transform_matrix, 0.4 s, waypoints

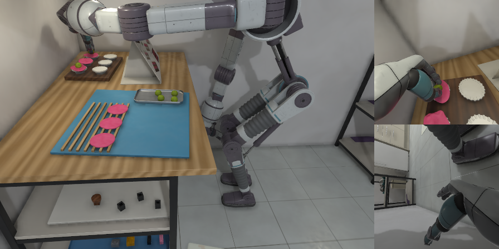R 6 -358 232, -80 -60 1, -47 62 -62, 119, tips 21 -14 152, 30 130 154, 6 130 155. L 912 -113 901, -12 -18 -98, -39 91 -12, 11, tips 22 -42 154, 34 -72 155, 9 -74 155. Base. Camera 333 1229 1306, 2 -84 -54, -100 -5 3
right matrix: -0.371 -0.473 -0.799 0.006 0.501 0.623 -0.601 -0.358 0.782 -0.623 0.006 0.232; gripper: 0.119; thumb: 0.021 -0.014 0.152; index: 0.030 0.130 0.154; middle: 0.006 0.130 0.155
left matrix: -0.912 -0.391 -0.122 0.912 -0.368 0.913 -0.178 -0.113 0.181 -0.118 -0.976 0.901; gripper: 0.011; thumb: 0.022 -0.042 0.154; index: 0.034 -0.072 0.155; middle: 0.009 -0.074 0.155
base: 0.000 0.000 0.000

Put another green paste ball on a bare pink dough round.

right matrix: -0.371 -0.471 -0.800 0.006 0.500 0.625 -0.600 -0.358 0.783 -0.622 0.004 0.232
left matrix: -0.912 -0.391 -0.122 0.914 -0.367 0.913 -0.178 -0.114 0.181 -0.118 -0.976 0.892; gripper: 0.010; thumb: 0.021 -0.042 0.153; index: 0.033 -0.072 0.155
